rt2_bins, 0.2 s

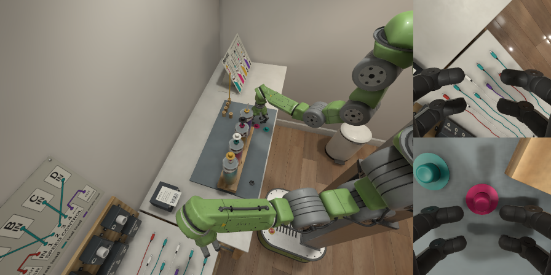R 434 -375 38, 0 0 -100, 92 39 0, 35, tips 19 -26 130, 18 25 130, -18 26 130, -18 -26 131. L 486 406 305, 0 0 -100, -71 71 0, 35, tips 18 25 130, 18 -25 130, -18 -25 130, -18 25 130. Base. Camera 388 485 1022, 27 -53 -81, -93 -34 -8

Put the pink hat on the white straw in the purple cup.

0 128 130 115 128 128 128 220 128 138 128 128 119 128 128 119 128 128 137 128 128 128 128 128 128 128 185 128 128 128 128 128 128 128 128 128 128 128 128 128 128 128
